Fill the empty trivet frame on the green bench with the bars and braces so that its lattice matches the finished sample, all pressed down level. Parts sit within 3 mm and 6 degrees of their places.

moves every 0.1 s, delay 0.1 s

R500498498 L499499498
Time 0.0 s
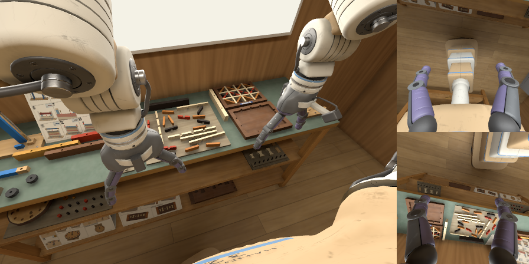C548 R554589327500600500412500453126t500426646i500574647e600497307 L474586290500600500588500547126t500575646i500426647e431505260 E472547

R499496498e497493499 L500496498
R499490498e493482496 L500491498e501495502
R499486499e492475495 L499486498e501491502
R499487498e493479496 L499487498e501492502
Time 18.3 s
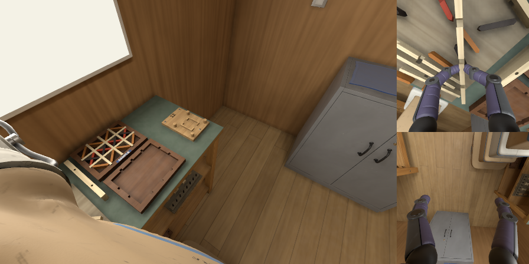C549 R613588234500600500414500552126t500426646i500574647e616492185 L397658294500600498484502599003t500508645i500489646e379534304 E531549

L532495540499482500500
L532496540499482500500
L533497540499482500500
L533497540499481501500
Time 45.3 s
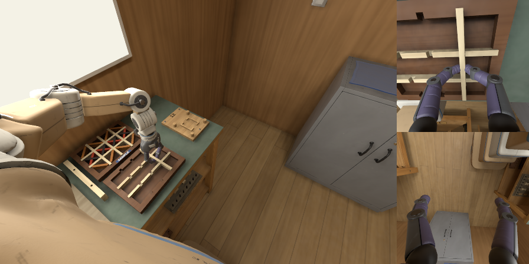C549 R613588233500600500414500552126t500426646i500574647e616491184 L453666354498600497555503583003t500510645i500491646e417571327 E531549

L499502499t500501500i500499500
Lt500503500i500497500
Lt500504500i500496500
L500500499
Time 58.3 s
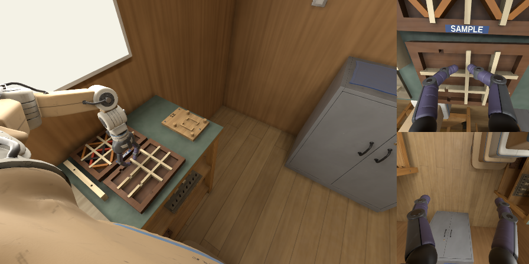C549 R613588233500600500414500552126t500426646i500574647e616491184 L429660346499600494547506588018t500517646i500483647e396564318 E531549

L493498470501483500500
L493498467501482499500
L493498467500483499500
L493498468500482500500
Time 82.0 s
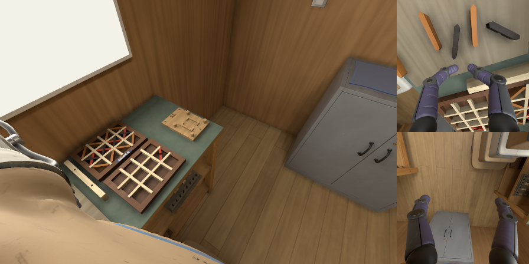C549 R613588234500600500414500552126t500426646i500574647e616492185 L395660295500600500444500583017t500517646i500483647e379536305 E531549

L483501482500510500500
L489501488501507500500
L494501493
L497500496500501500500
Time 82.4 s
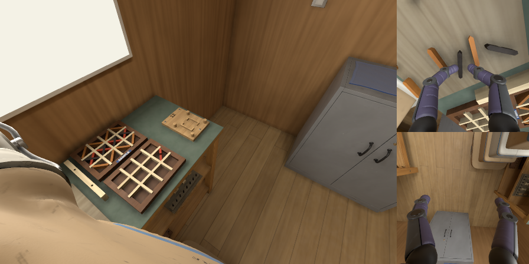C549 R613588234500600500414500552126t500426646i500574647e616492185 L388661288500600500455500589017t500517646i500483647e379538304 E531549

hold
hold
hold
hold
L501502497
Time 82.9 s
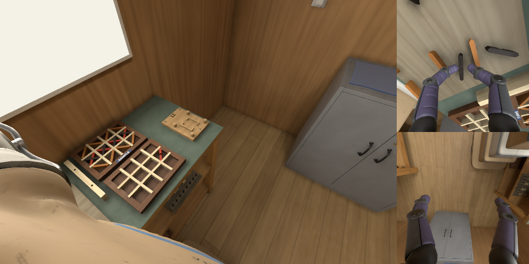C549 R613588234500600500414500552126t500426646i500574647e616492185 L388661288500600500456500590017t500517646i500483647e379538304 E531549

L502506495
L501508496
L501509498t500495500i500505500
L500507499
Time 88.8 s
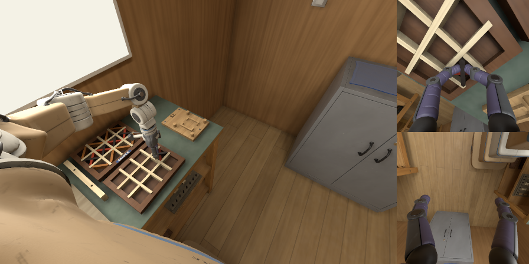C549 R613588233500600500414500552126t500426646i500574647e616492184 L453665360503600495480506598003t500510645i500490646e420574327 E531549

Lt500502500i500498500
Lt500503500i500497500
Lt500502499
hold
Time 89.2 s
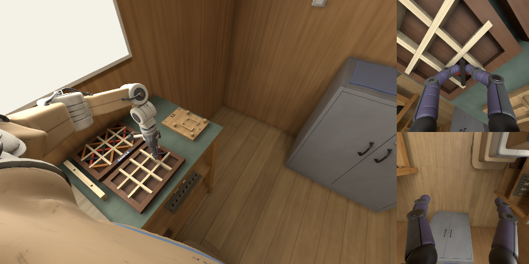C549 R613588233500600500414500552126t500426646i500574647e616492184 L453665360503600495480506598009t500512645i500487646e420574327 E531549

hold
Lt500501500i500499500
hold
L500498498t500502501
L500497498
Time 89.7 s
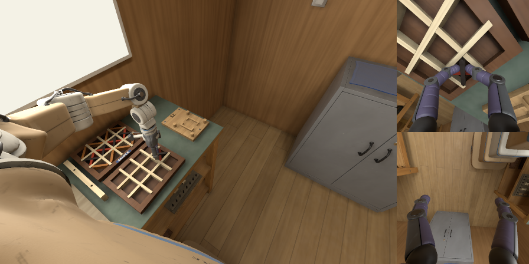C549 R613588233500600500414500552126t500426646i500574647e616492184 L453665360503600495480506598009t500513644i500487646e420574327 E531549

hold
L500495499t500502500i500497500
L500491499e499493504
L501489498501500501500e498492504
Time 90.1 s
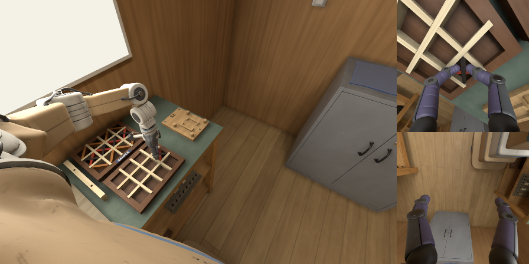C549 R613588233500600500414500552126t500426646i500574647e616492184 L454664359503600495480506598013t500515645i500486646e419573327 E531549

L503491495502500501500e497494502
L506495492503501501500t500501501e498497501
L508498491503500501500
L507501492502500501500t500501501i500499501
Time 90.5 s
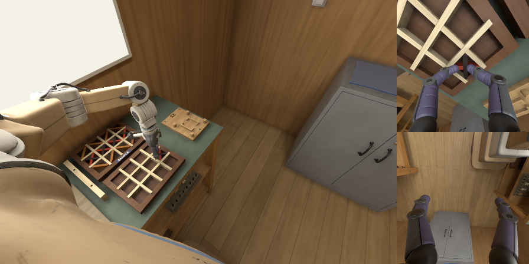C549 R613588233500600500414500552126t500426646i500574647e616492184 L456661357501600498481502598016t500516645i500484646e417571327 E531549

L504504494501500501500e504500501
L501504497t500501500
L500503499
hold
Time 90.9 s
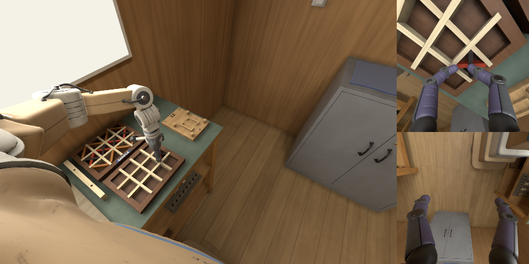C549 R613588233500600500414500552126t500426646i500574647e616492184 L457663356500600500480500598018t500517646i500483647e418572327 E531549

hold
L499501499
hold
Lt500500501i500499500
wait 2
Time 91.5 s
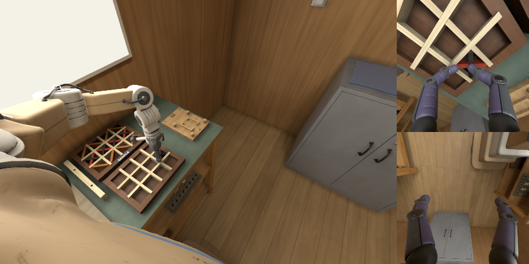C549 R613589234500600500414500552126t500426646i500574647e616492184 L457663356500600500480500598017t500517646i500483646e418572328 E531549

L499499498
L498496497
L496493493
L492491486500499500500
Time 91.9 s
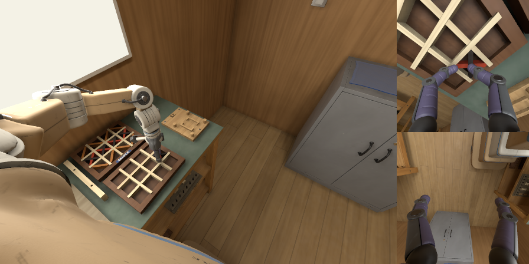C549 R613588233500600500414500552126t500426646i500574647e616492184 L457662355500600500480500598018t500518646i500483646e416571327 E531549

L486492475500497500500
L480495465500495500500
L475497458500494500500
L473498454499494500500
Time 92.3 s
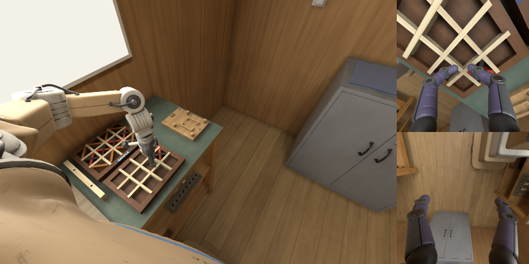C549 R613588233500600500414500552126t500426646i500574647e616492184 L450660344500600501475499597018t500518647i500483646e404569322 E531549

L473498452499494500500
L473498452500494500500
L473499453500494500500
L473499453499494499500
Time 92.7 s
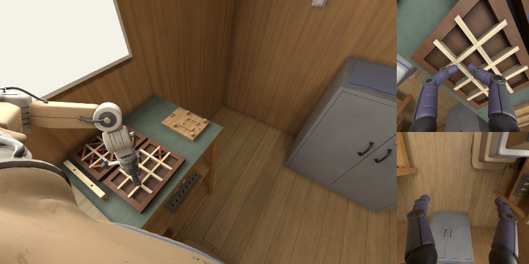C549 R613588233500600500414500552126t500426646i500574647e616492184 L439660323499600501466499594018t500518647i500483646e391563314 E531549

L473499452499494499500
L472499451499494500500
L473499452500494500500
L473499453500494499500
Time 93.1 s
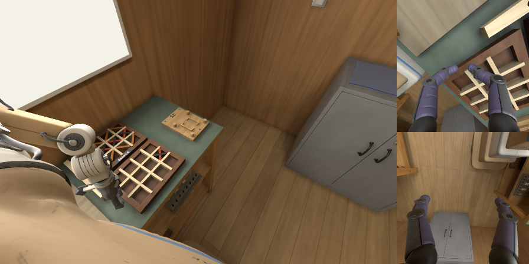C549 R613588234500600500414500552126t500426646i500574647e616492185 L427660303499600500458500591018t500518647i500483646e383553308 E531549

L474499453500494499500
L474499453500494499500
L474499454500494499500
L472499453501493499500
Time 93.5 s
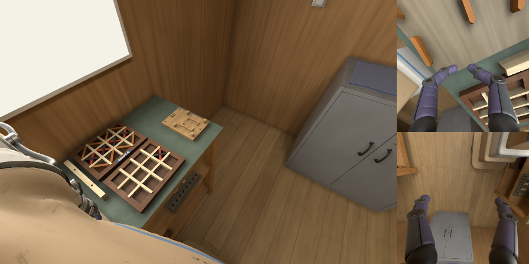C549 R613588234500600500414500552126t500426646i500574647e616492185 L416660282500600499450501586018t500518647i500483646e379548303 E531549

L473499454501493500500
L473499455501494500500
L473499454501494500500
L473498453502494500500e494524475
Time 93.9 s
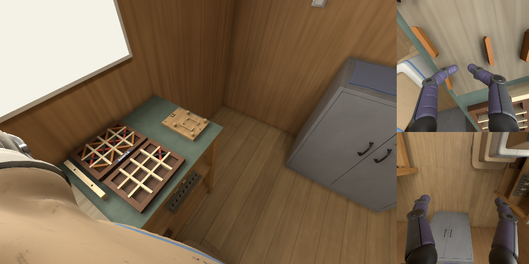C549 R613588234500600500414500552126t500426646i500574647e616492185 L404660262500600499442501581018t500518647i500483646e376555296 E531549

L474499454502493500500e495524473
L474500455501493500500e496521471
L475500455500494500500
L477501460500495500500
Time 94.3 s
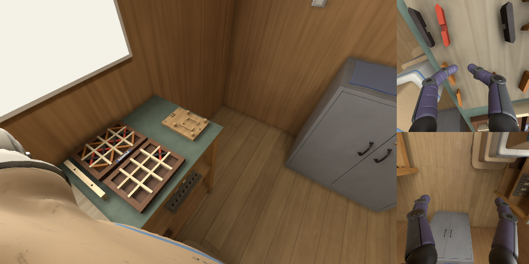C549 R613588234500600500414500552126t500426646i500574647e616491185 L392659242500600500434501575018t500518647i500483646e375563284 E531549

L482502467501496500500
L486502475501496501500
L491501484
L495501491
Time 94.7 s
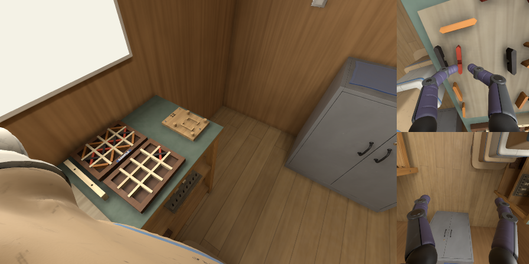C549 R613588234500600500414500552126t500426646i500574647e616491185 L385660229500600500430500571018t500518647i500483646e375567274 E531549

L498500497
hold
hold
hold
hold
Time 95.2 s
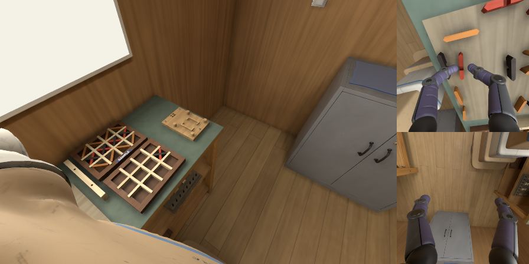C549 R613588234500600500414500552126t500426646i500574647e616491185 L384661227500600500430499571018t500518647i500483646e375568273 E531549

hold
hold
L500500500
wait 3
L501502499
L502506498
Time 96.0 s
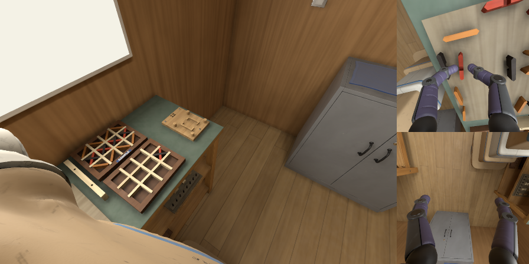C549 R613588234500600500414500552126t500426646i500574647e616491185 L384661227500600500430500571018t500518647i500483646e375568273 E531549

L501509498
L500509499t500494499i500504500
L500507500
L500504499t500494500i500505500
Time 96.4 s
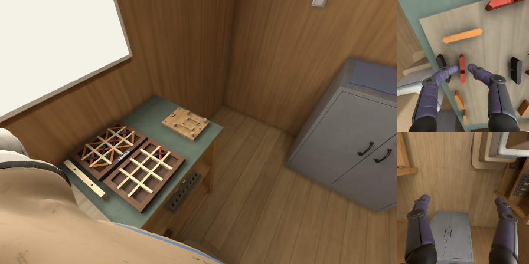C549 R613588234500600500414500552126t500426646i500574647e616491185 L384665227500600501430499571014t500514646i500484646e375570272 E531549

Lt500496500i500505500
Lt500495500i500505500
Lt500490495i500516493
L500498500t500479488i500531482
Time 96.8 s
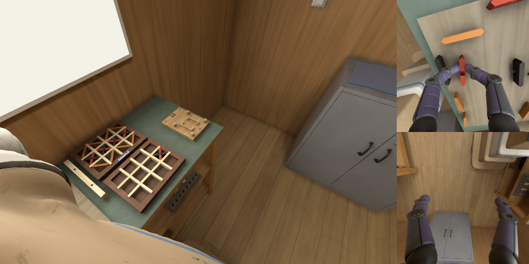C549 R613588234500600500414500552126t500426646i500574647e616491185 L384666227500600500430499571006t500510647i500487647e376570272 E531549

L500496500t500471481i500541470
L500492500t500472482
L501487501t500472482i500542470
L502484503
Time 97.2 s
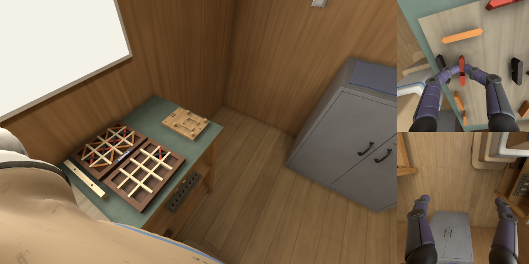C549 R613588234500600500414500552126t500426646i500574647e616491185 L384664227500600500430500571003t500508645i500489646e375569273 E531549

L505486509500501499500
L509489517500502499500
L514492528501504499500
L519495537501505499500
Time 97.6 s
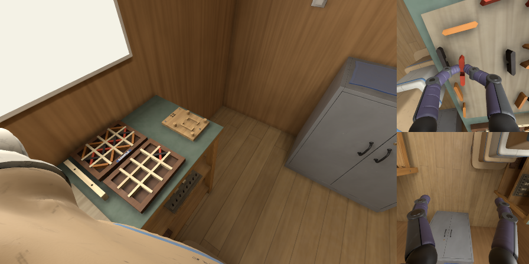C549 R613588234500600500414500552126t500426646i500574647e616491185 L387658233500600500431500573003t500508645i500489646e374564279 E531549

L522498543500506498500
L523499545500506498500
L524499547501507498500
L524499547501507498500
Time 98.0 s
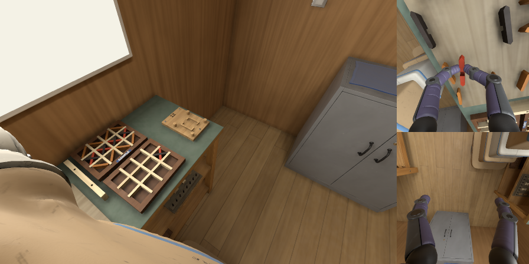C549 R613588234500600500414500552126t500426646i500574647e616491185 L397658251502600501438501579003t500508645i500489646e375557292 E531549

L525499547500506498500
L525499546500506498500
L524499545500507498500
L524499546500507498500
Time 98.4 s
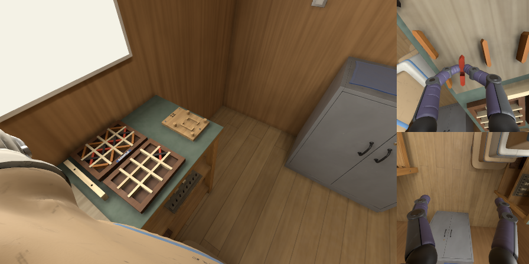C549 R613588234500600500414500552126t500426646i500574647e616491185 L407658272505600501446501584003t500508645i500489646e378546302 E531549

L523499545500506498500
L523499546500507498500
L523499545500507498500
L523499546499507499500
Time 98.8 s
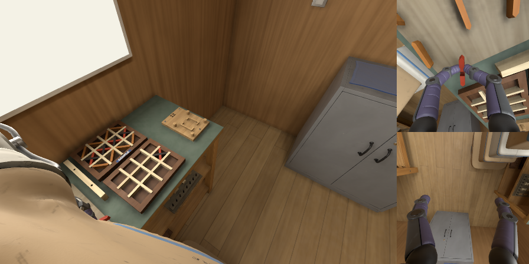C549 R613588234500600500414500552126t500426646i500574647e616491185 L418658293508600502455502589003t500508645i500489646e380542305 E531549

L523499546499507499500
L522498545500506499500
L523498545500506499500
L523499545500507499500
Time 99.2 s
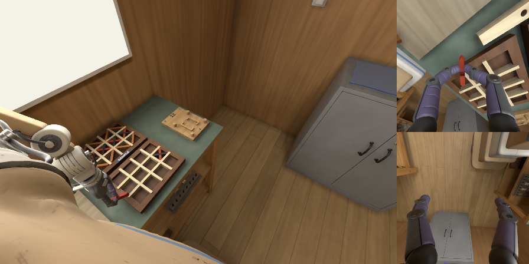C549 R613588234500600500414500552126t500426646i500574647e616491184 L428658313510599501464503593003t500508645i500489646e382549308 E531549

L524499545500507499500e517525514
L524499545500507499500
L522500542500507499500
L520502538500506499500
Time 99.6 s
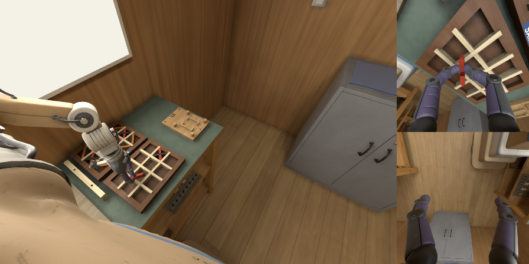C549 R613588234500600500414500552126t500426646i500574647e616492184 L438658333512599499474504596003t500508645i500489646e390560314 E531549

L517502531500504499500
L513502524501503500500
L508502515501502500500
L504502507
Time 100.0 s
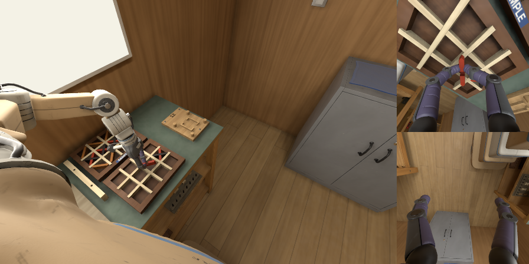C549 R613588233500600500414500552126t500426646i500574647e616492184 L445659346513599498480505598003t500508645i500489646e398566319 E531549

L502501502501501500500
L500499500
hold
hold
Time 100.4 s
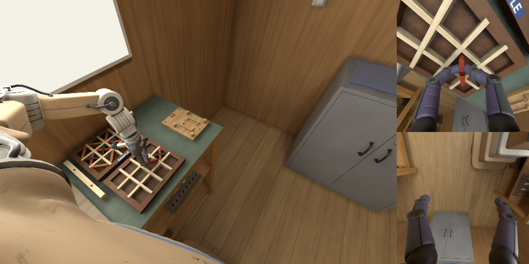C549 R613588233500600500414500552126t500426646i500574647e616492184 L446660348513599498481504598003t500508645i500489646e399566319 E531549

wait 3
L499498499
L499498498
hold
hold
Lt500473483i500542469
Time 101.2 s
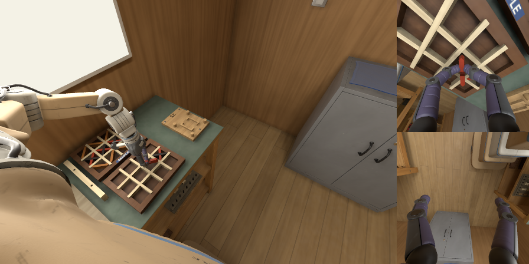C549 R613588233500600500414500552126t500426646i500574647e616492184 L445660347513599498481504598003t500508645i500489646e398566319 E531549

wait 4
L500501500499500501500
L500503500
L500503499
L500503499
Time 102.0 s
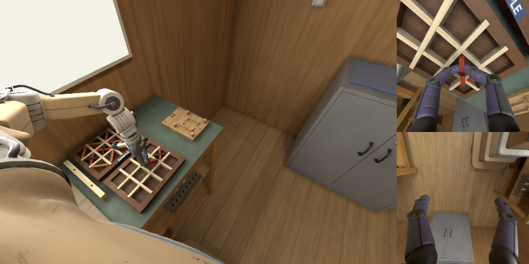C549 R613588233500600500414500552126t500426646i500574647e616492184 L445661348513599497481505598003t500508645i500489646e400567319 E531549

L498502499
L497501498
L498500498499500502500
L499501499499500504500
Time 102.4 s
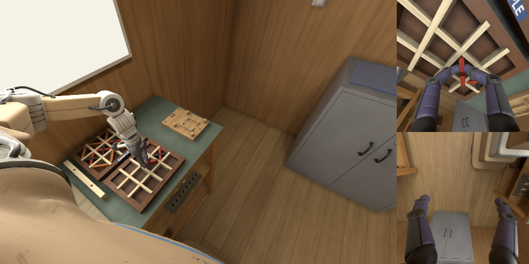C549 R613588233500600500414500552126t500426646i500574647e616492184 L445662347512599497481505598003t500508645i500489646e400568319 E531549

L500502499499500505500
L501503499499500506500
L501503499499500505500
L502502500500500504500
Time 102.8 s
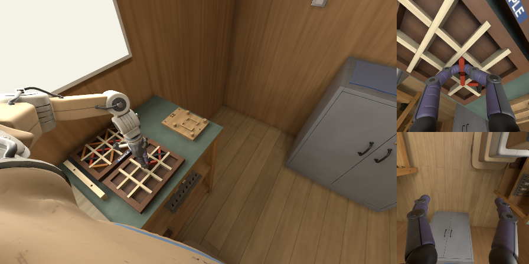C549 R613588233500600500414500552126t500426646i500574647e616492184 L445664347505600495480506598003t500508645i500489646e405570322 E531549

L501501499
L501502499500500501500
hold
hold
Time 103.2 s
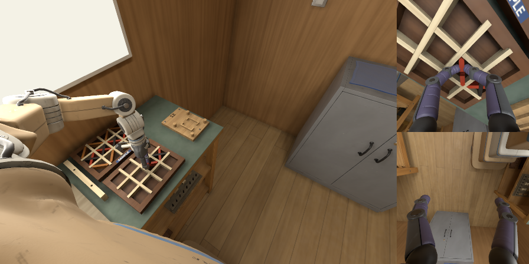C549 R613588233500600500414500552126t500426646i500574647e616492184 L445665347502600495480505598003t500508645i500489646e407571322 E531549

hold
L500498498t500486493i500524487
Lt500501500i500501500
L500498498t500502500i500498500
L500498498t500503500i500496500
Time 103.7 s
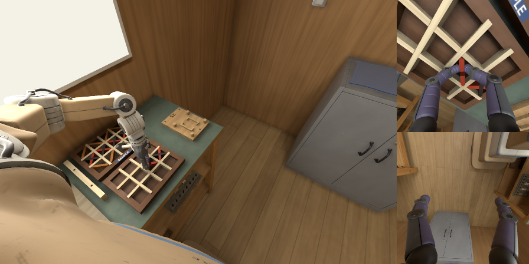C549 R613588233500600500414500552126t500426646i500574647e616492184 L445665347502600495480505598006t500511646i500488647e406571322 E531549

L500497498
L500497499t500499500i500500499
L499495499t500502500i500497500
L499494499i500499500
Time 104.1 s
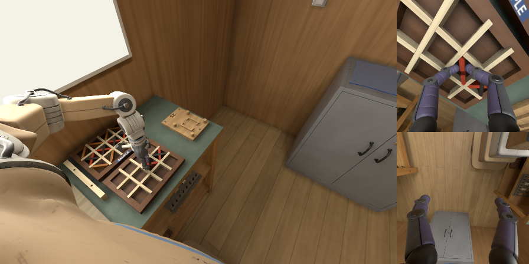C549 R613588233500600500414500552126t500426646i500574647e616492184 L445665347502600495480505598010t500512645i500486646e406571322 E531549

L499492499500499500500
L498491498t500502500i500499500
L495491495500497500500t500503500
L490492492500493500500i500499501
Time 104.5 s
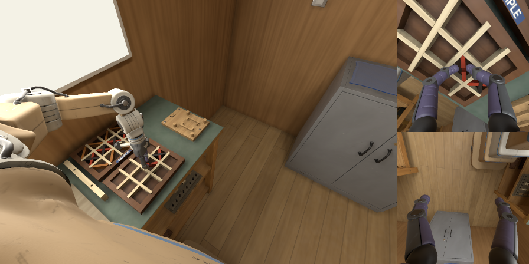C549 R613588233500600500414500552126t500426646i500574647e616492184 L445662347502600495479505598015t500515645i500484646e404569322 E531549

L483493489500489500500
L477496485500486500500
L474497483501484500500
L472498482501483500500
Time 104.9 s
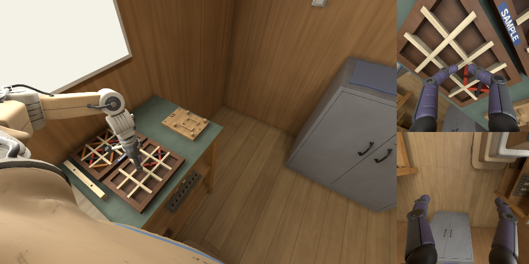C549 R613588233500600500414500552126t500426646i500574647e616492184 L437660342502600496462505592018t500517645i500483647e395564317 E531549

L472499482500482500500
L471498482500482500500
L472498482500482500500
L472498481500482500500t500500501
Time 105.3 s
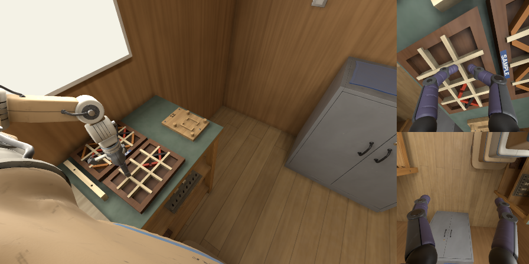C549 R613588234500600500414500552126t500426646i500574647e616492184 L425660334503600498438504579018t500517645i500483647e386555311 E531549

L472496481500483501500
L471494482501482501500
L472495482501482500500
L472497481500482500500
